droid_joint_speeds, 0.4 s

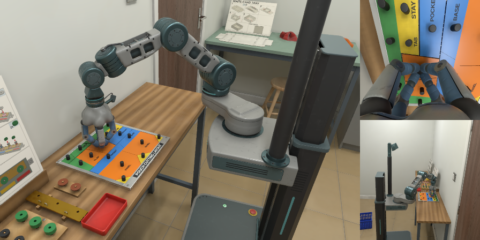R joints 37 -80 44 74 0 62 -86, 544 222 29, 0 0 -100, -62 79 0, 6, tips 0 -13 156, 13 0 157, 0 12 157, -13 0 157. Torso joints 537. Base. Camera 66 929 634, 22 -82 -53, -96 -27 3

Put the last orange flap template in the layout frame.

[0.00, 0.00, -0.01, 0.00, 0.00, 0.01, 0.00, 0.92, 0.000, -0.042, 0.016, 0.068, 0.000, 0.036, 0.000, 0.066, 0.035, -0.069, 0.000, 0.036, 0.000, 0.000, 0.000, 0.000]
